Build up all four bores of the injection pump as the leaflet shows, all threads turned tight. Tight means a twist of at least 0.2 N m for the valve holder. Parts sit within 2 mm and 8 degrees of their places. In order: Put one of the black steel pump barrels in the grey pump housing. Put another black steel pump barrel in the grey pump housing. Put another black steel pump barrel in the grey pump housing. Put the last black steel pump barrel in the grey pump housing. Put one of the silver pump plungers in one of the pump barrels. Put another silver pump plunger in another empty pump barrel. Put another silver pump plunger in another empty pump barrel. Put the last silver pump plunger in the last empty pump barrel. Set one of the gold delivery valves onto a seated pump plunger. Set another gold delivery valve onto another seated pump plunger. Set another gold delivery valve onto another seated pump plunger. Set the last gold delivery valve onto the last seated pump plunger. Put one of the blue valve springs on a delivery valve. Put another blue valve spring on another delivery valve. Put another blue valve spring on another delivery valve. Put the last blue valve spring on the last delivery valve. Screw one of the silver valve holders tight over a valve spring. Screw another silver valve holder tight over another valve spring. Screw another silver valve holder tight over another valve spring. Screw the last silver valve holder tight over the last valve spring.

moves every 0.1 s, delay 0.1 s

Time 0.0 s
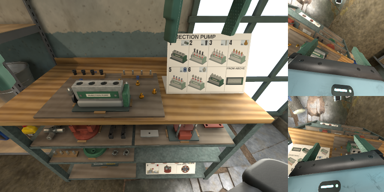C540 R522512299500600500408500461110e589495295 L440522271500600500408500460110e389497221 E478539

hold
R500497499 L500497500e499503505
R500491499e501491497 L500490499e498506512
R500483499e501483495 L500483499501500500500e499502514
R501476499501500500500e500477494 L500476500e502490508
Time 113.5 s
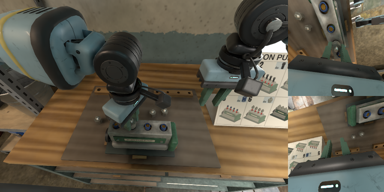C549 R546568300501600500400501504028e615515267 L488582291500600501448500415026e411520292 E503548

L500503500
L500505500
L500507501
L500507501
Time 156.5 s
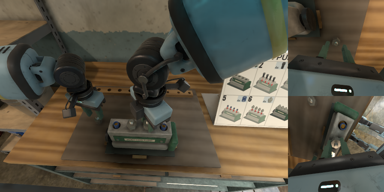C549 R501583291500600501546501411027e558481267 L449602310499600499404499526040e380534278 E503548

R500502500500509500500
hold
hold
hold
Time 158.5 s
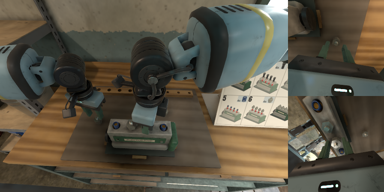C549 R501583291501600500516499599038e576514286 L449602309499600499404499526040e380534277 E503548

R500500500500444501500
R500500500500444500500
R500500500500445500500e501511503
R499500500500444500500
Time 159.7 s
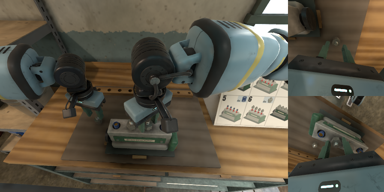C549 R501584291500600501426501433038e578527290 L449602310499600499404499526040e380534277 E503548

R500500500
hold
R500500500500500500462
hold
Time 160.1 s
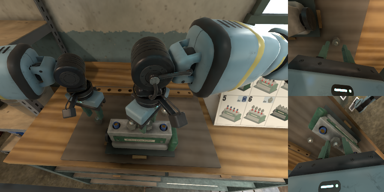C549 R501583291500600501438501422038e578527290 L449602310499600499404499526040e380534277 E503548

hold
hold
R500500500500504500500
R500500500500524500500
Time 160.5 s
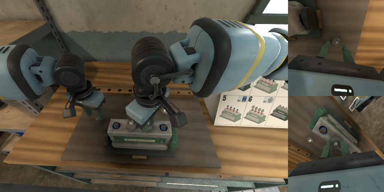C549 R501583291500600501437501422027e578527290 L449602310499600499404499526040e380534277 E503548

R500500499500545500500
R500500499500553500500
R500500499500555500500e499491498
R500501499500556500500
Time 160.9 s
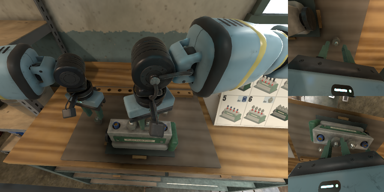C549 R501583291500600501403501475027e578525289 L449602310499600499404499526040e380534277 E503548

R500501499499556500500
R500501499499556500500e497491498
R499501499499556500500
R499501499499556500500
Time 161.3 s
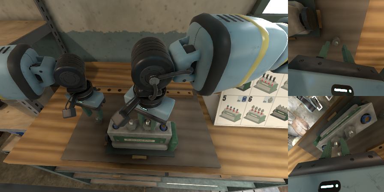C549 R501583291500600501417500556027e578521289 L449602310499600499404499526040e380534277 E503548

R499501499499556500500e497488497
R499501499499555500500
R499501499500555500500
R499501499500556500500
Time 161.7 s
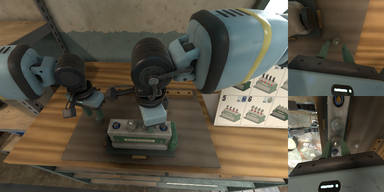C549 R501584291501600501485499599027e577517287 L449602310499600499404499526040e380534277 E503548

R499501499499556500500
R499501500499556500500e497488496
R499501500499556500500
R499501500500556500500
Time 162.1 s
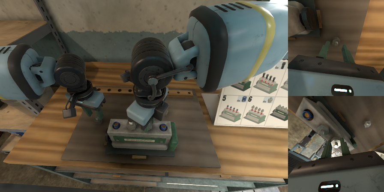C549 R501584291500600501564499577027e576512286 L449602310499600499404499526040e380534277 E503548

R499501500500556500500
R499501500499556500500e494485494
R499501500500556500500
R500501500500556500500
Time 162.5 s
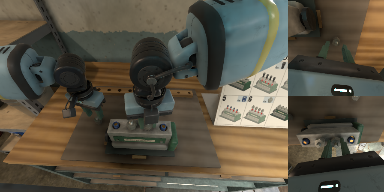C549 R501583291500600501600500504027e574506284 L449602310499600499404499526040e380534277 E503548

R500501500500556500500
R500501500500556500500
R500501500500556500500e490483491
R500502500500556500500
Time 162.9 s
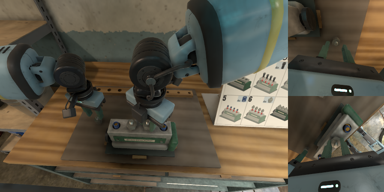C549 R501583291500600501570501429027e571499280 L449602310499600499404499526040e380534277 E503548

R500502500500554500500
R500502500499544500500
R500502500499533500511e484480486
R500502500500518500500
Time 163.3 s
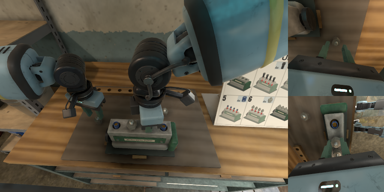C549 R501584291500600501506501400028e567493276 L449602310499600499404499526040e380534277 E503548

R500500500500506500500
hold
R500500501500500500500
hold
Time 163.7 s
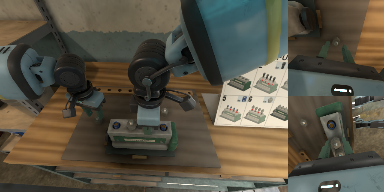C549 R501584291500600501495501400038e564488273 L449602310499600499404499526040e380534277 E503548

hold
R500499500
hold
hold
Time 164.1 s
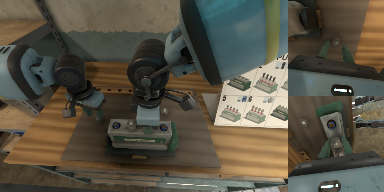C549 R501584291500600501495501400038e564488273 L449602310499600499404499526040e380534277 E503548

hold
R500500500500477500500e505505504
R500500500500453500500
R500500500500445500500
R500500500500445500500
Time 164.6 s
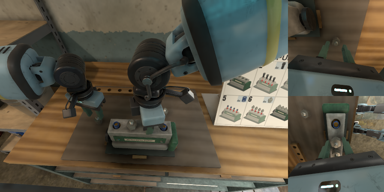C549 R501584291500600501529501404038e566491275 L449602310499600499404499526040e380534277 E503548

R500500500500444500500
R500500500500444500500e510516509
R500500500500444500500
R500500499500444500500
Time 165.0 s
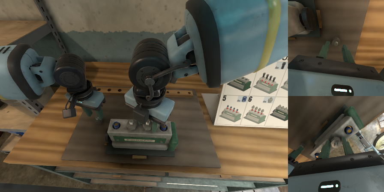C549 R501584291501600501590500457038e571499280 L449602310499600499404499526040e380534277 E503548

R500500500500445501500e507515507
R500501500500445501500
R500500500500444500500
R501500500500444500500
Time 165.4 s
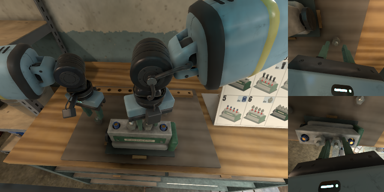C549 R501584291500600501593500538038e574506283 L449602310499600499404499526040e380534277 E503548

R500500500500444500500e504513505
R500501500500445500500
R499500500500445500500e502511504
R500500500500444500500
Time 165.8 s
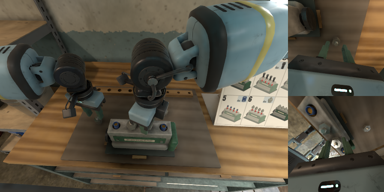C549 R501584291500600501534499594038e576512286 L449602310499600499404499526040e380534277 E503548

R500500500500444500500e504510503
R500500500500444500500
R500500500500444500500
R500500500500444500500e502510503
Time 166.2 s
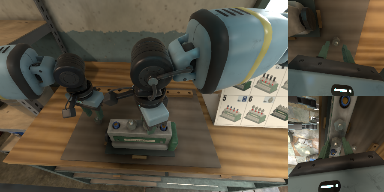C549 R501584291501600501453500588038e577517287 L449601309499600499404499526040e380534277 E503548

R501500500500444500500
R500500500500445501500
R500501500500445500500e500509502
R499500500500445500500
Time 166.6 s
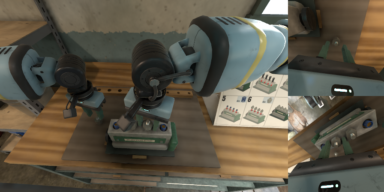C549 R501585291500600501403500524038e578523289 L449602310499600499404499526040e380535278 E503548

R500499500500449500500
R500500500500457500500e500504501
R500500500500474500500
hold
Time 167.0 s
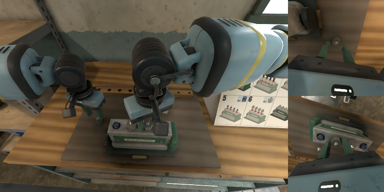C549 R501584291500600501412500452038e578525289 L449602310499600499404499526040e380534277 E503548

R500500500500499500500
R500500500500500500462
hold
hold
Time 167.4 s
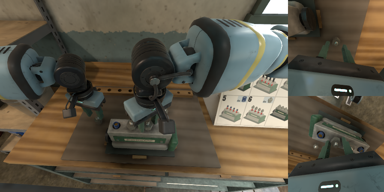C549 R501584291500600501417501445031e578525289 L449602310499600499404499526040e380534277 E503548

hold
R500500500500504500500
R500500500500523500500
R500501500500544500500
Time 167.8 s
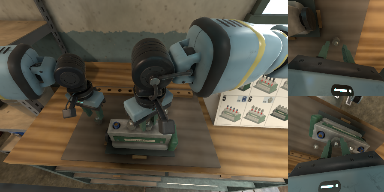C549 R501584291500600501416501446027e578525289 L449602310499600499404499526040e380534277 E503548

R500501500500554500500
R500501500500556500500e497490498
R500501500500556500500
R500501500500556500500e497488497
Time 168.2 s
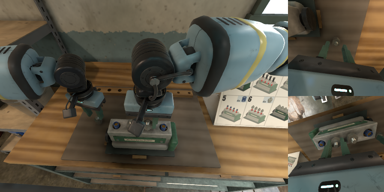C549 R501584291500600501401500517027e578523289 L449602310499600499404499526040e380535277 E503548

R500501500499556500500
R500501499499556500500
R500501499500555500500
R500501500500555499500e497488497
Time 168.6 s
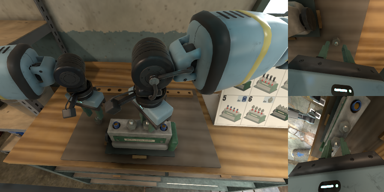C549 R501584291500600501447499585027e577518288 L449602310499600499404499526040e380534277 E503548

R500501500499556500500
R500501500499557500500e497488496
R500501499499556499500
R500501499499556499500
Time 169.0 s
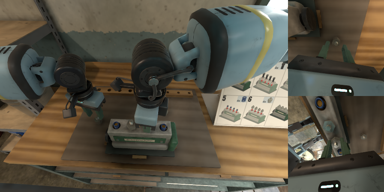C549 R501584291500600501527499596027e576513286 L449602310499600499404499526040e380534277 E503548

R500501499499556500500e495487495
R500501500500556500500
R500501500500556500500
R500501500499556500500e493484493
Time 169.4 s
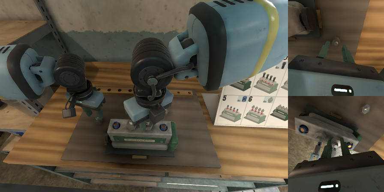C549 R501584291500600501594500535027e574505283 L449602310499600499404499526040e380534277 E503548

R500501500499555499500
R500501500500556499500
R500501500500556500500
R500502500500556500500
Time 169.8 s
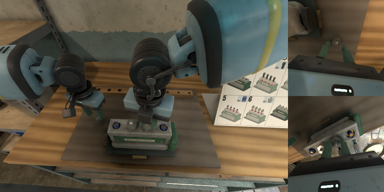C549 R501584291500600501593500463027e571500281 L449602310499600499404499526040e380534277 E503548

R500502500500556499500
R500502500500553499500
R500502500500544500500
R500502500500532500511
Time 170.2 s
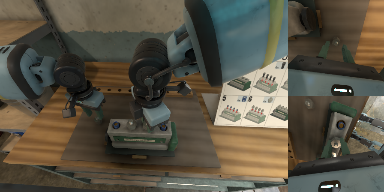C549 R501584291500600501537501407027e568493277 L449602310499600499404499526040e380534277 E503548

R500502500500517500500
hold
hold
hold
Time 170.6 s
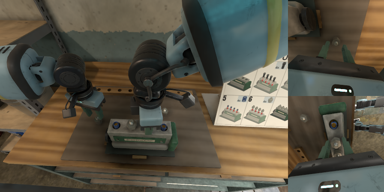C549 R501584291500600501507501400038e566490275 L449602310499600499404499526040e380534277 E503548

hold
R500499500499477500500
R500499500499453500500e509513509
R500500500500445500500
R500500500501444500500
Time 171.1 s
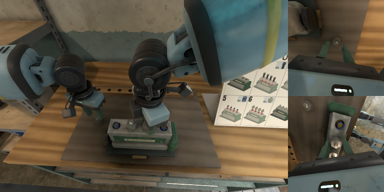C549 R501584291500600500549500413038e568493277 L449602310499600499404499526040e380534277 E503548

R500500500500444500500
R500500500500444500500
R500500500500444501500
R500500500500444501500e507513506
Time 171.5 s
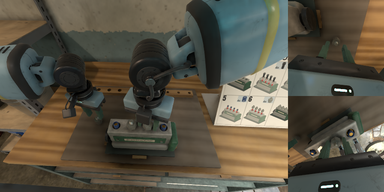C549 R501584291501600501598500478038e572501281 L449602310499600499404499526040e380534277 E503548

R500500500500444500500
R500500500500445500500
R500501500500445500500
R500500500500444500500e504513505
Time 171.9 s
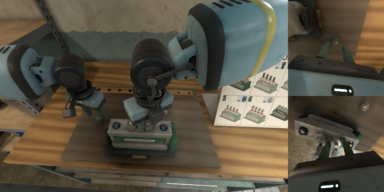C549 R501584291501600500582499558038e575508284 L449602310499600499404499526040e380534277 E503548

R500500500500444500500
R500500500500445501500
R500500500500444500500e503512504
R500500500500444500500
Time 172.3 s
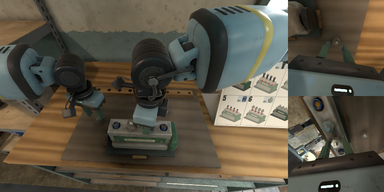C549 R501584291500600500512500599038e576514286 L449602310499600499404499526040e380534277 E503548

R500500500500444500500e502510503
R500501500500444500500
R500500500500445501500e501508502
R500500500500445500500
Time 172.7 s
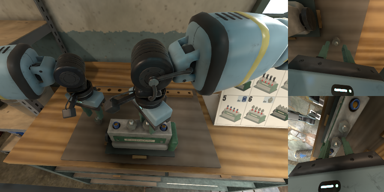C549 R501584291501600501434500575038e577519288 L449602310499600499404499526040e380534277 E503548

R500499500500444500500
R499500500500444500500
R500500500500444500500e501509502
R500501500500446500500
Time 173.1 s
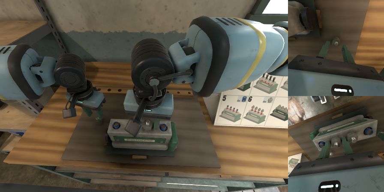C549 R501584291500600501400500502038e578523289 L449602310499600499404499526040e380534277 E503548

R500500500500452500500e501505501
R500500500500462500500
R500500500500479500500
R500500500500493500500
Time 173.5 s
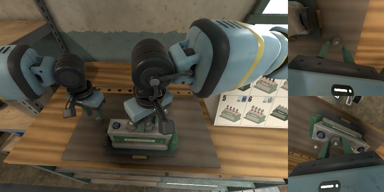C549 R501584291500600501419501442038e578526290 L449602310499600499404499526040e380534277 E503548

hold
R500500500500500500462
hold
hold
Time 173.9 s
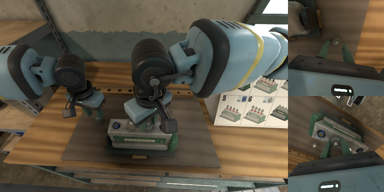C549 R501584291500600501420501440027e578526290 L449602310499600499404499526040e380534277 E503548

hold
R500500500500504500500
R500500500500523500500
R500501500500544500500
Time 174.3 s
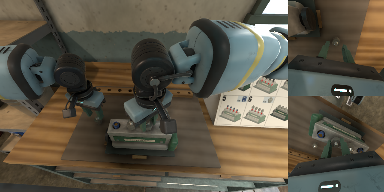C549 R501584291500600501416501445027e578526290 L449602310499600499404499526040e380534277 E503548

R500501500500554500500e498491498
R500501500500556500500
R500501500500556500500
R500501500500555500500e500488497
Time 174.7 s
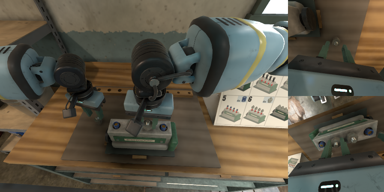C549 R501584291500600501405500531027e578522289 L449602310499600499404499526040e380534277 E503548

R500501500499556500500
R500501500499556500500
R500501500500556500500
R500501500500556500500e497489497
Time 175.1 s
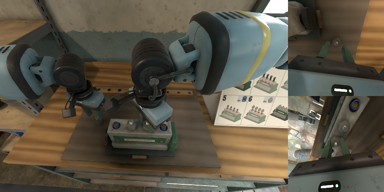C549 R501584291500600501450499587027e577518288 L449601310499600499404499526040e380534277 E503548

R500501500500556500500
R500501500499556500500
R500501500499556500500e496488496
R500501500499556499500
